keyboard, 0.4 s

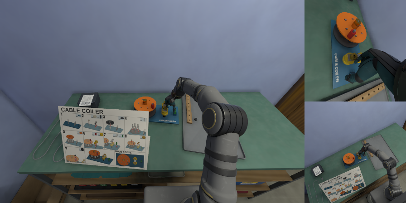R 115 567 553, 15 97 -21, -57 26 78, 28, tips 13 11 105, 12 68 105, 5 37 62. Base. Camera 674, 0 68 74, 100 0 0

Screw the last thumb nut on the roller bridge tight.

> a14 f1 s11 x2 index 0 -1 0
